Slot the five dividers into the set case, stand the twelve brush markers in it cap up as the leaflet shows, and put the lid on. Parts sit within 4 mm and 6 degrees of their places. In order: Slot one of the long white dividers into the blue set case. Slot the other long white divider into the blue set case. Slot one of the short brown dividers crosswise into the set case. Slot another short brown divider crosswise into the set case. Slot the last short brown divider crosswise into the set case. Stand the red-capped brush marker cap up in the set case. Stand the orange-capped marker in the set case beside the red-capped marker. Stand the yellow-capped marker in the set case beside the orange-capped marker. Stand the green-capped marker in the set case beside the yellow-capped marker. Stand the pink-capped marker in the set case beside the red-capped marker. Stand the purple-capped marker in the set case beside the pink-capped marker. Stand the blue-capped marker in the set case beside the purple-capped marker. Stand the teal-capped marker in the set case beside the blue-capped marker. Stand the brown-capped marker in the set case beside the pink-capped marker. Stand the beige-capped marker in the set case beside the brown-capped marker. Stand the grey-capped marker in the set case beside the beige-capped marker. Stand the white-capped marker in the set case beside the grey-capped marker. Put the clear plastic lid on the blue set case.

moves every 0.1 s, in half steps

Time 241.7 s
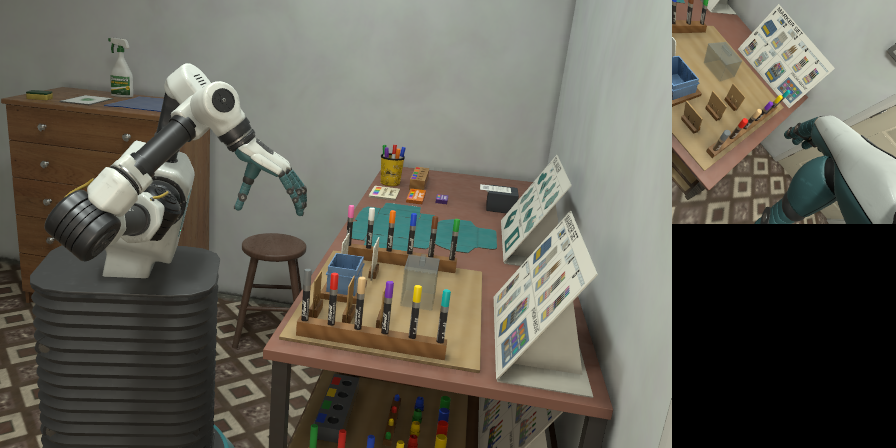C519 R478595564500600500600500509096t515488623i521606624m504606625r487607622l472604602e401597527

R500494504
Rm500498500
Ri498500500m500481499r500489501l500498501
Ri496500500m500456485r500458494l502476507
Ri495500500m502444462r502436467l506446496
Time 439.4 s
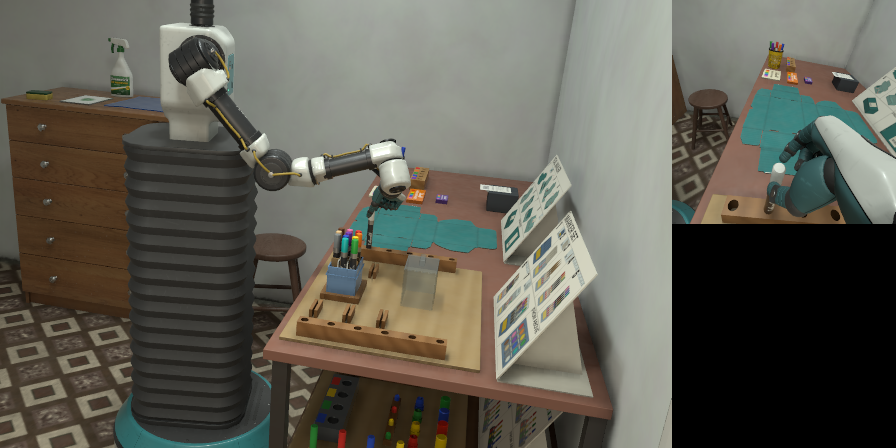C519 R540638706465587535544483588015t515526624i515568625m506543574r490540566l478539559e470605677

hold
hold
hold
R497496500
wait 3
R498496504t500504500i500496500
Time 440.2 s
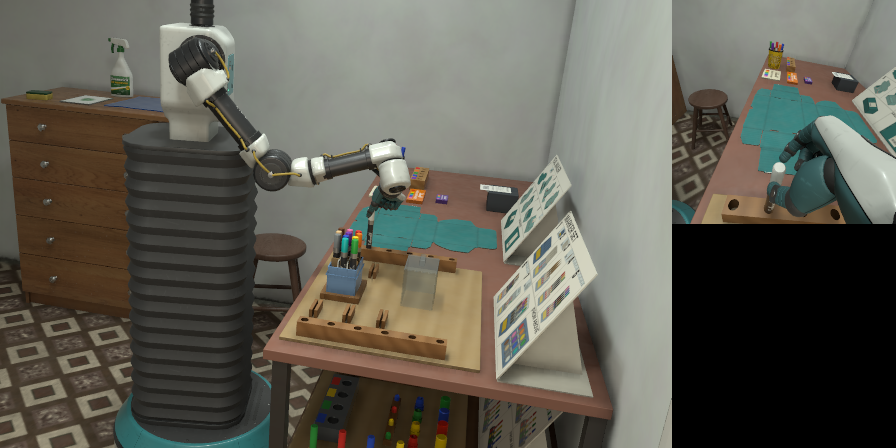C519 R540638706465587535545483588015t515526624i515568625m506543574r490540566l478539559e470606677

hold
Ri500495500
Rt500504500i501495500
Ri501495500
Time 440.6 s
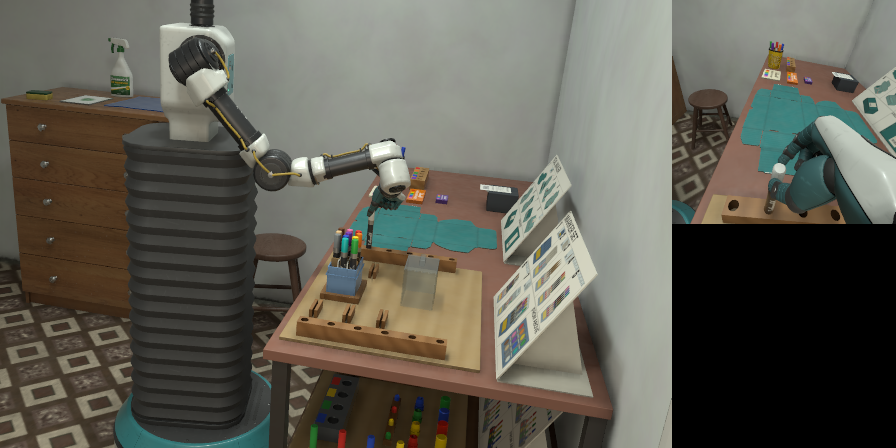C519 R540638706465587535545483588008t515530624i515563625m506543574r490540566l478539559e470606677

Rt500503500i501495500
Rt499504500i500495500
R498494504t500505498i500495498r500500499
R498480504t501511497i502489496m500500497r500500497l501500498
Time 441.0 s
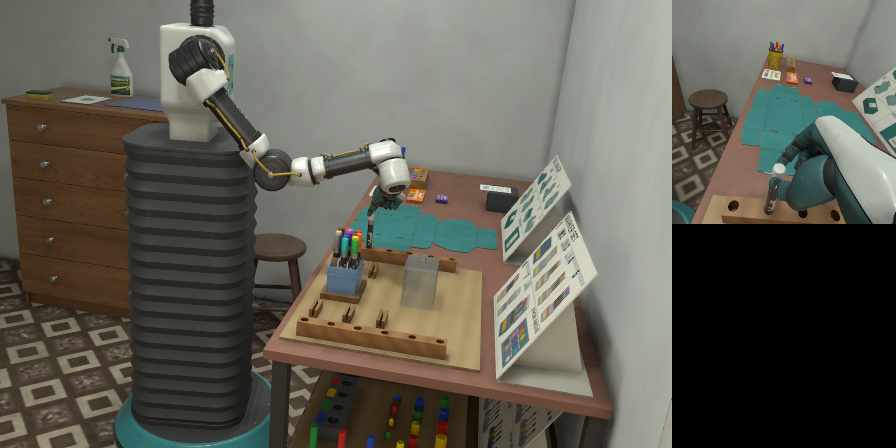C519 R540638706465587535545483588005t515532624i516560626m506543574r490540566l478539559e470606677

R497462502t502516494i503484493
R497442500m500500497r500500497l501501497
R492432493500502500500t501517494m500500497r500500497
R478436474500508500500t501516495m500500497r500500497l501500498
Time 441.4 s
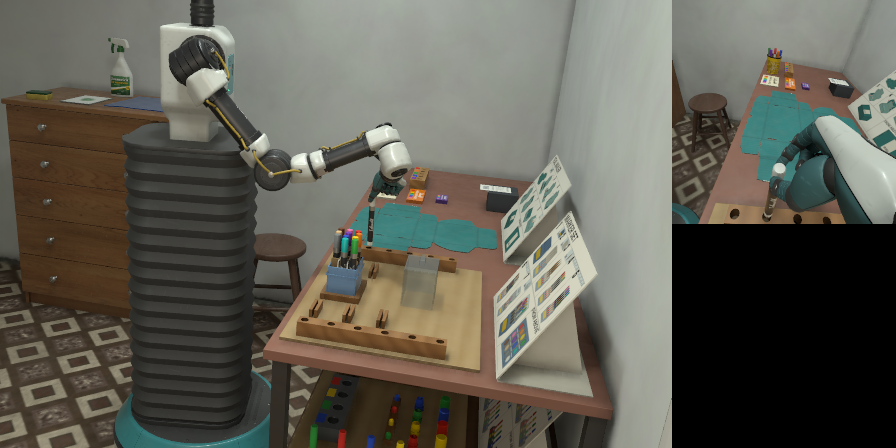C519 R539626705466587535546483587004t515533624i517559625m506544570r490540562l479540556e471605676

R460450450500514500500i502485495m500500497r500500497l500500498
R446458428498518501500m500500497r500500497l500500498
R438464416498522501500
R434464412498522501500t503516495m500500497r500501497l500501498
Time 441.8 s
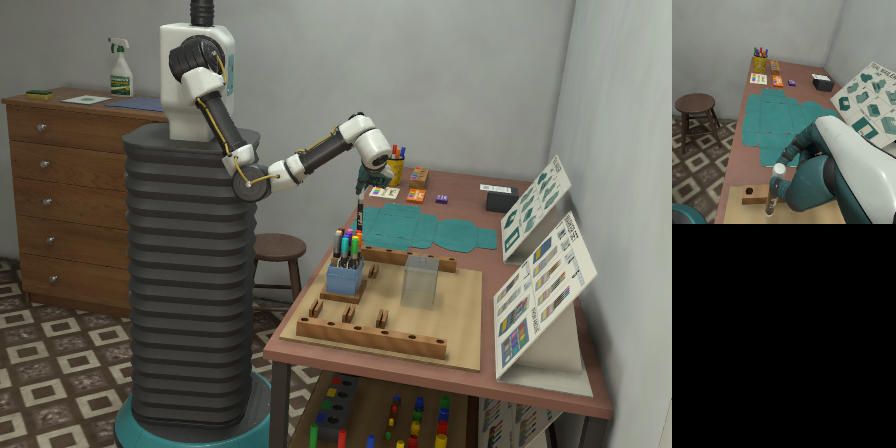C519 R528618689471588538558484580004t515533624i516559625m506544567r490540559l479540554e460610660

R434464414498522501500
R440466420498520501500m500500497l500501498
R444470424500520503500
R450474423500516503500m500501498r500501499l500501499
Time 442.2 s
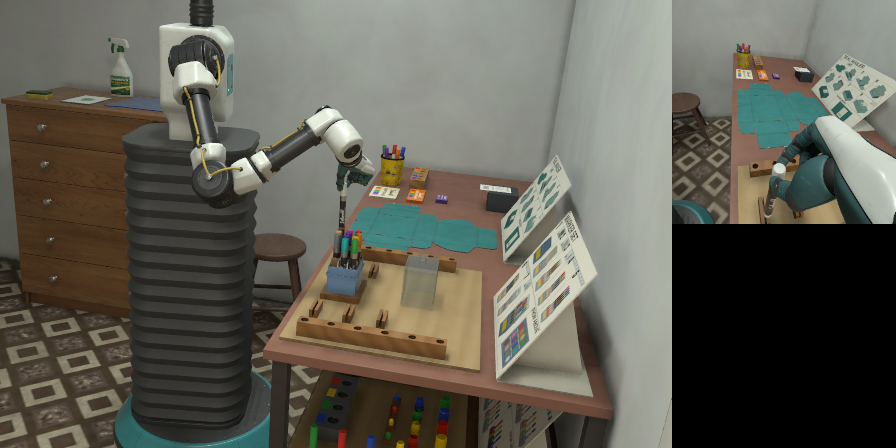C519 R516612672476588541569485571004t516533624i516559625m506544564r490541557l478541552e441604631

R459480418500514500500
R467488408500510500500
R472494401501508502500r499501499
R481496400501508502500
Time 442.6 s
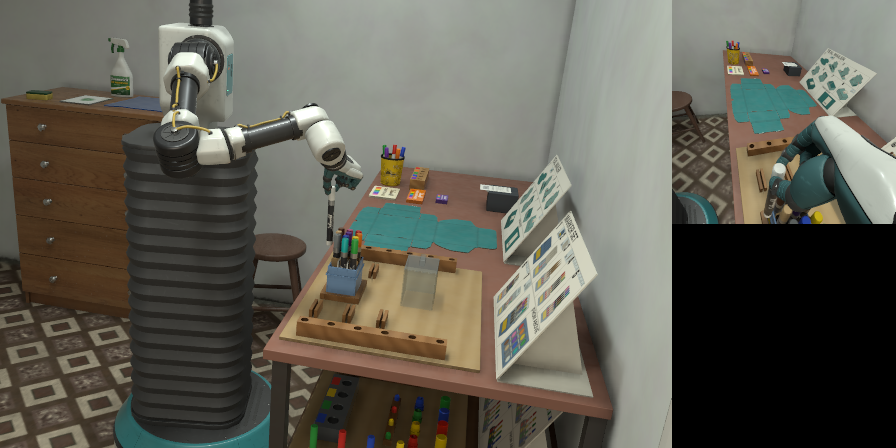C519 R510610655479588542573486566004t516533624i516559625m506545563r490542556l478542551e426579606

R490498406500506500500
R503500423500504500500
R519504451
R523506478
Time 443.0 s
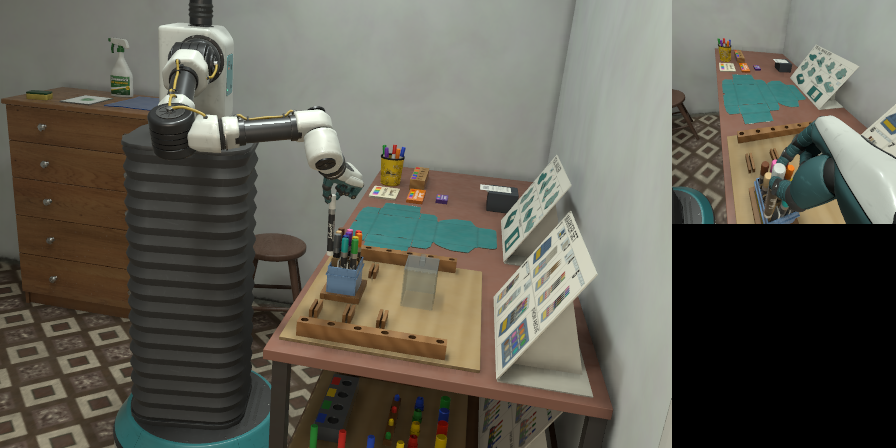C519 R510610638481588544576485564004t516533624i516559625m506545563r490542556l478542551e424568601

R514504495
hold
R500496503
hold
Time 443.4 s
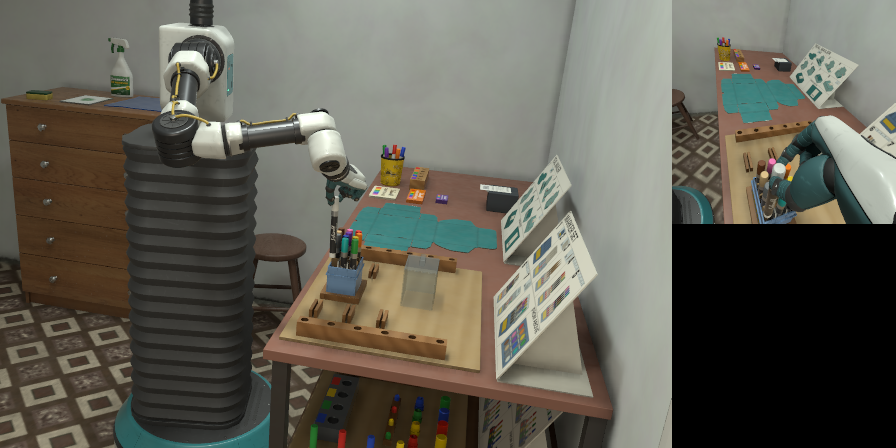C519 R512611637480588544576485564004t516533624i516559625m506545563r490542556l478542551e426572603

hold
R503500500498500501500
R506504501500500503500
R507508502
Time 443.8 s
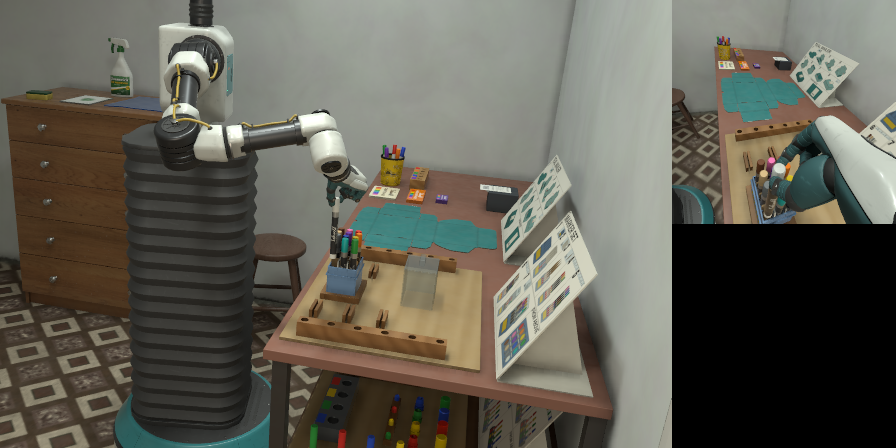C519 R513612637479588543576486564004t516533624i516559625m506545563r490542556l478542551e427574604

R504510505
R504508505
R504508505
R505506506
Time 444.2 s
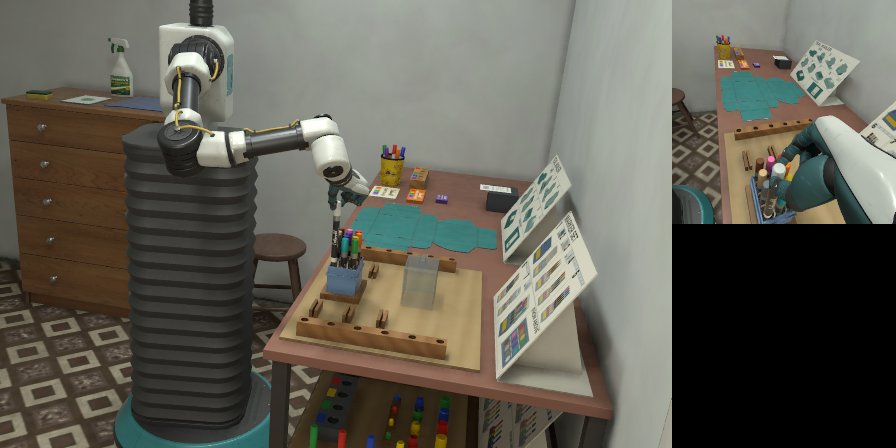C519 R514614638479588544576486564004t516533624i516559625m506545563r490542556l478542551e428578605

R506506508
R508506507
R506506505
R502506503
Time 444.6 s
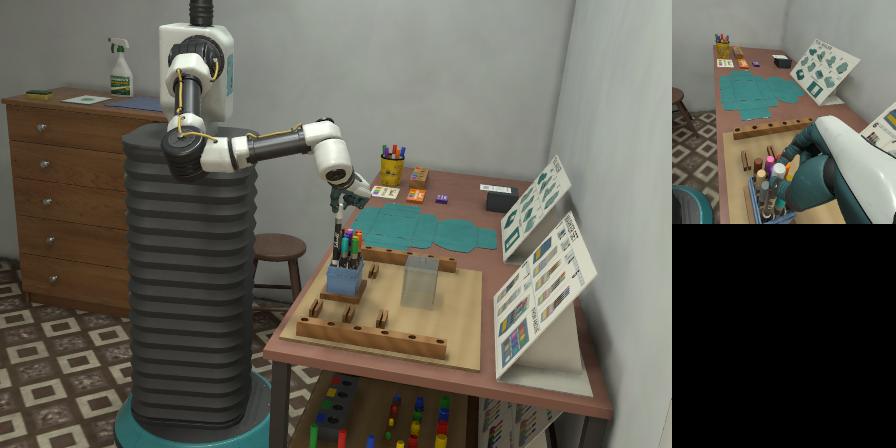C519 R515616638479588543576487564004t516533624i516559625m506545563r490542556l478542551e429582608

R500508503
R497510502
R497508502
hold
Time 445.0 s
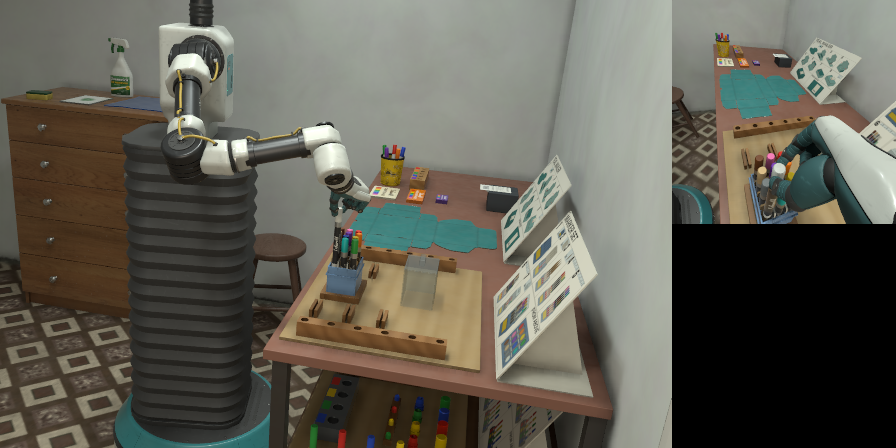C519 R515619638479588544576486564004t516533624i516559625m506545563r490542556l478542551e429583608

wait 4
R501498502
hold
hold
R500498503
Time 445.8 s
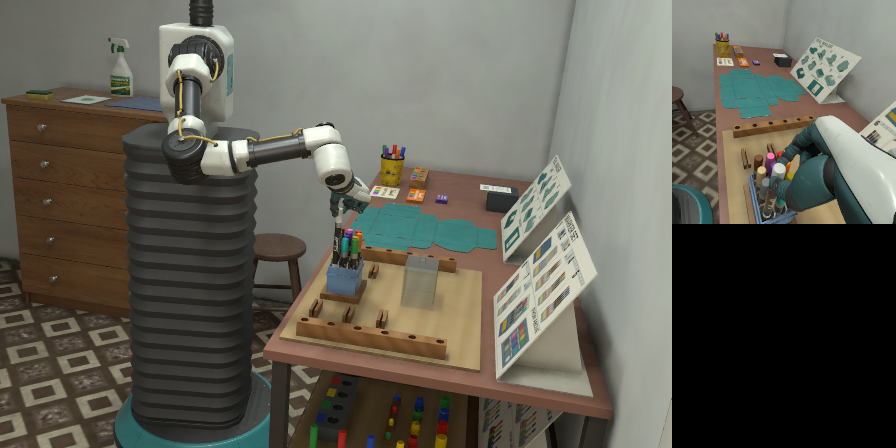C519 R515619638479588543576487564004t516533624i516559625m506545563r490542556l478542551e429583609

R500508503t503515495i502487495r500501500
R497520502t502514496i501488496
R497530502t502513496i501489496
R497538502501500502500t502512496
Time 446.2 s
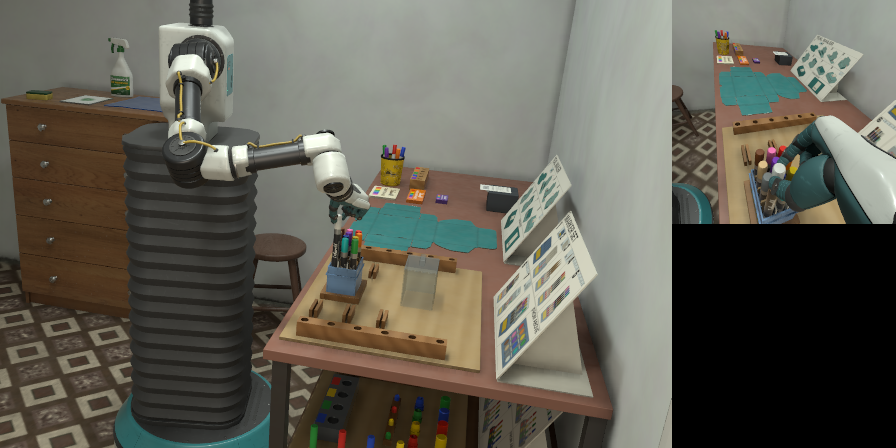C519 R515624638479587544576486564004t516532624i516559625m506545563r490543556l478542551e429586610

R497540502t502512497i502490497
R496542501
R497538500t501512497
R498534501
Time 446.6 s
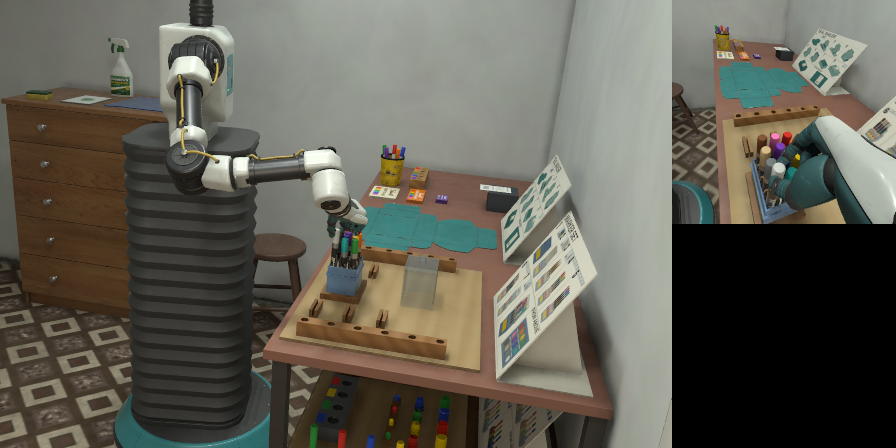C519 R514633638478587544576487564004t517533624i516559626m506545563r490543556l478542551e430591614

R500526503
R498520501t501511496
R500510503
hold
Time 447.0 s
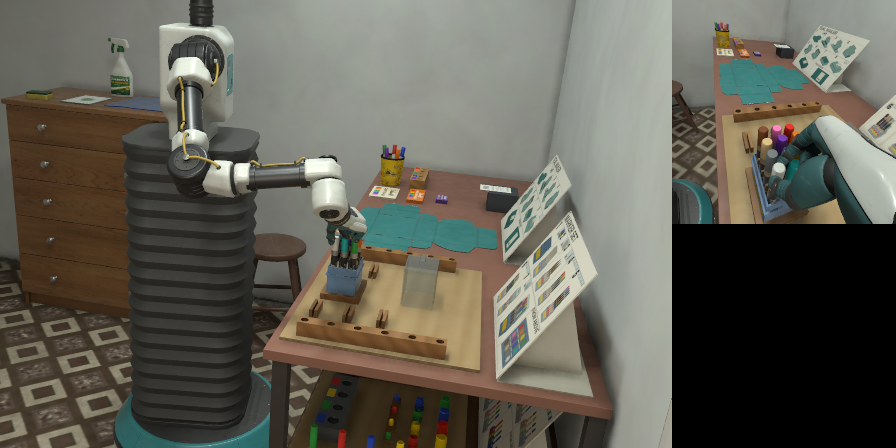C519 R514637638478587544576487564004t517533624i516559626m506545563r490543556l478542551e430593616

hold
R498496501
hold
R498496501t500505499i500495499
R498494501t501500500i500500501
R496492501t500498500i500502500
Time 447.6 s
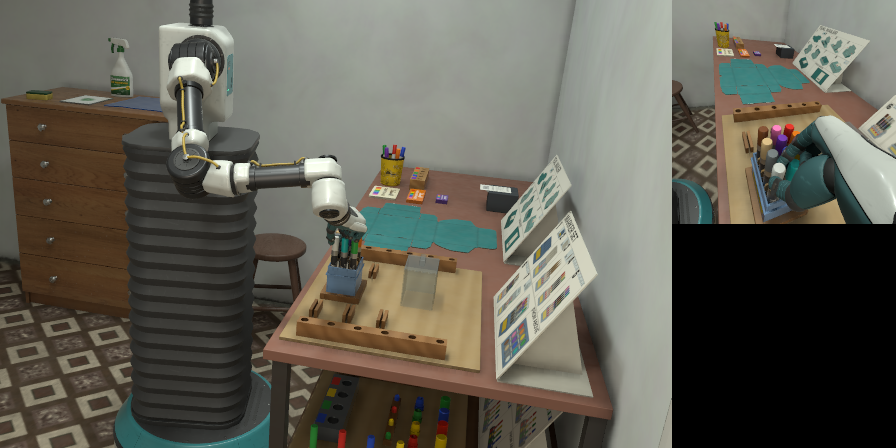C519 R514637638478587544576487564006t516532624i516560626m506545563r490543556l478542551e430593616

R493488498t500496500i500504500
R493484498t500489500i500511499m500500502r500499502l500499501
R493480498t499477500i499524499m500497504r500498504l501498505
R496472501t499469500i499532499m500500505r500499503l500499503
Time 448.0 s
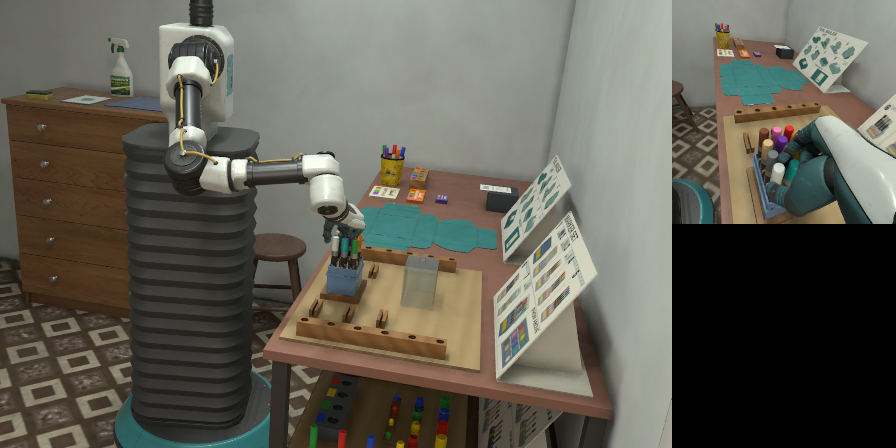C519 R513634637478587544576487564021t516521624i516571626m506544565r490542558l478541553e429591613

R498464501500502500500t499474501i499529500m500500506r500499506l501499505
R504460502498506501500t500482500m500500506l500499504
R511462504496512501500m500500506r500499505
R521472505491518502500t500498499m500500504l500499502
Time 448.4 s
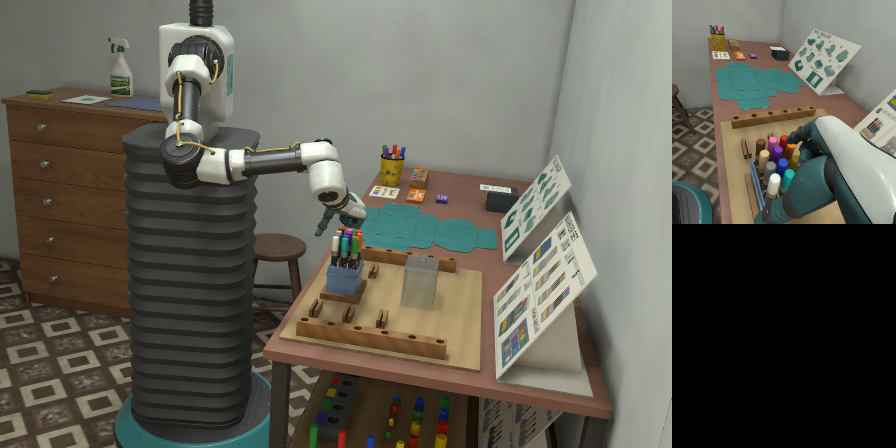C519 R514627637480588543579488561063t515494625i515599626m506543572r490541564l478539558e427586610

R528486504486526501500r500500502l501500501
R535494507484530502500l501500501
R536496508484532502500r500500501
R538496507483534500500
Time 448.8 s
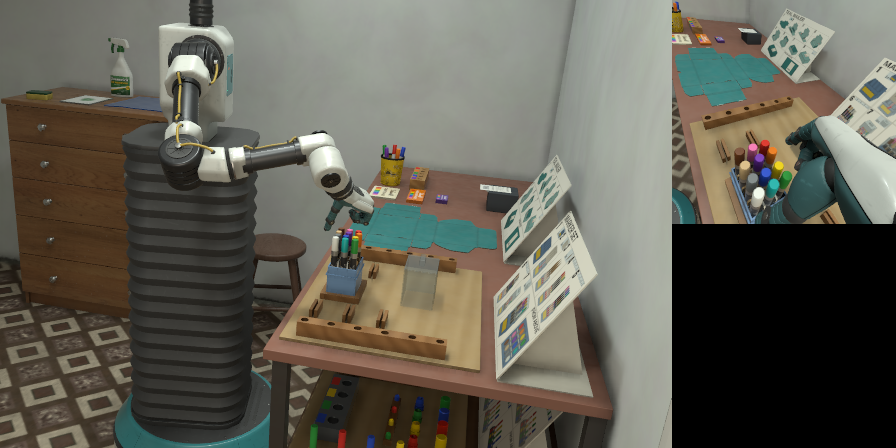C519 R521626637487592537590495544063t515494624i515599626m506544574r490540566l479539559e427588611

R538496507483534500500
R536496508484534499500
R539496509483534500500
R538498507483534500500
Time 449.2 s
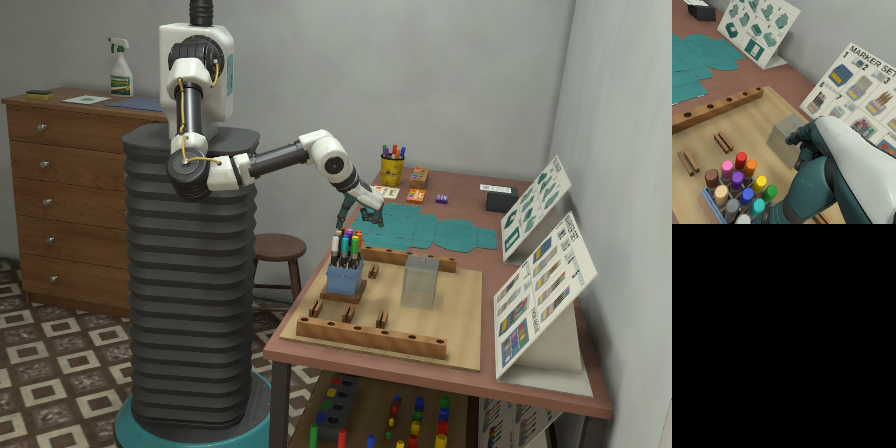C519 R529626638495596529598499521063t515494624i515599626m506544574r490540566l479539559e430598620

R538496507483534500500
R536498508483534500500
R539498509481534501500
R543502508481532501500
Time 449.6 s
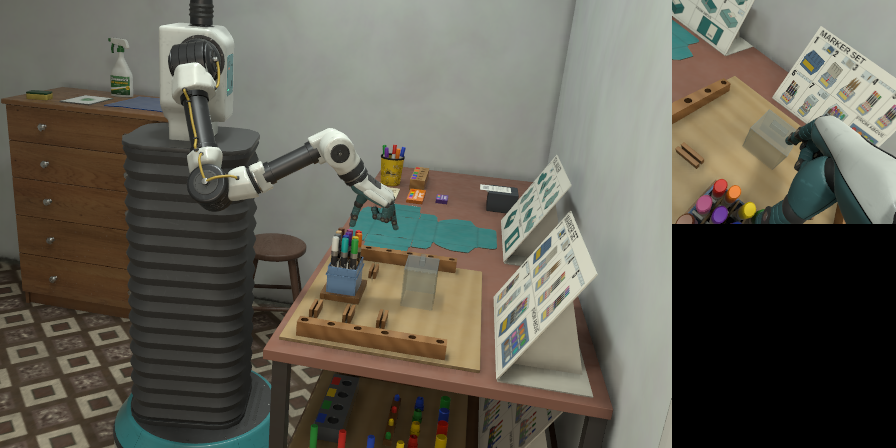C519 R538625638500598518600500496063t515494624i515599626m506544574r490540566l479539559e440609636

R552508509484528502500
R566522508488522501500
R580536510491514502500
R589546509493508500500
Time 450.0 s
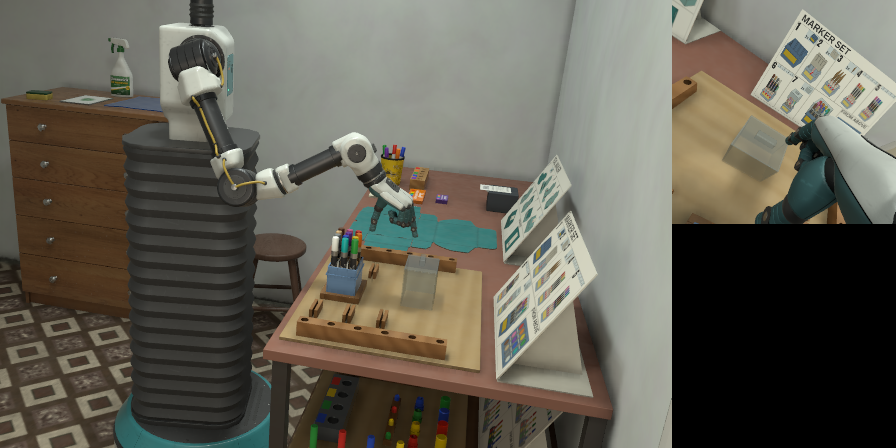C519 R551630640502600510598501479063t515494624i515599626m506544574r490540566l479539559e454612655

R589548509
R575542507
R552530506
R530518503
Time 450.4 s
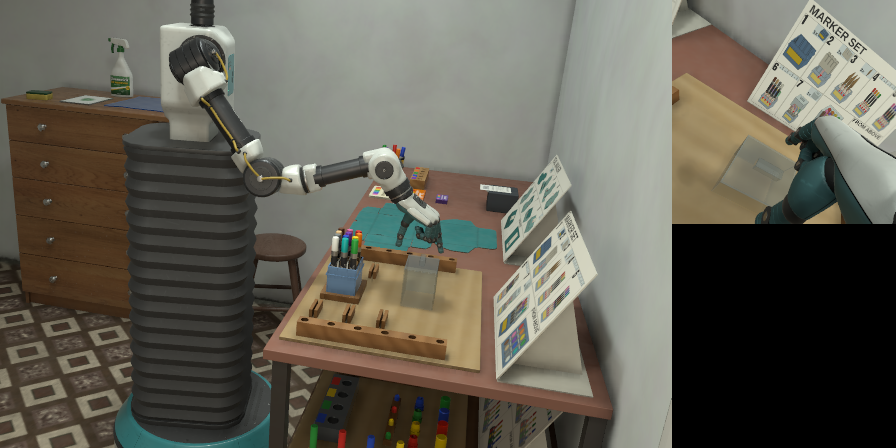C519 R566638641501600508597501478063t515494624i515599626m506544574r490540566l479539559e467606662

hold
hold
hold
R500496503
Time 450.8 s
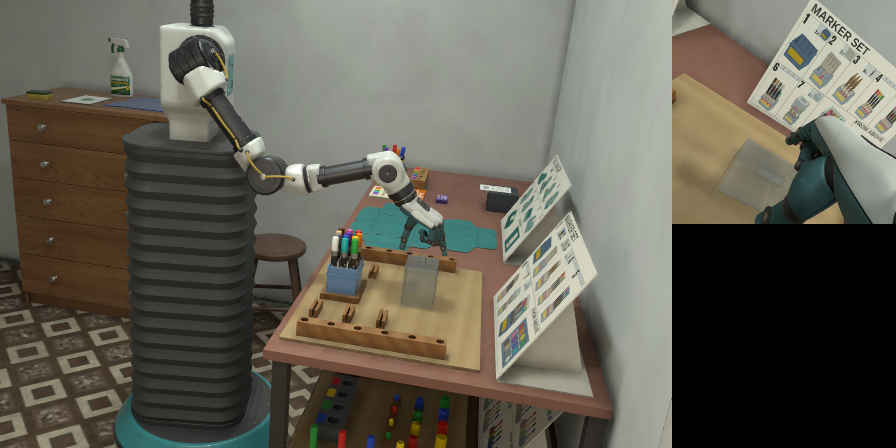C519 R569640641502600508597500478063t515494624i515599626m506544574r490540566l479539559e468605663

R500500503
R500508503500498500500
R498520504
R497534502502498499500
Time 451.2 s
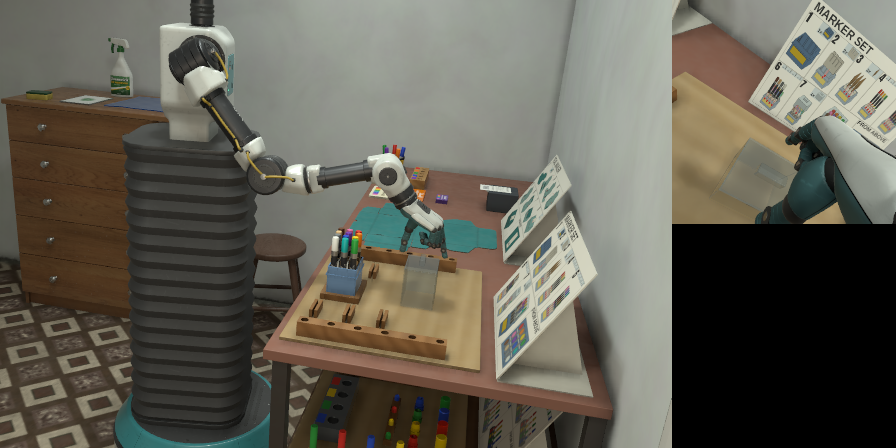C519 R569642641502600508598500479063t515494624i515599626m506544574r490540566l479539559e468605663

R497544502
R498538501
R498528504500500500500
R497512502
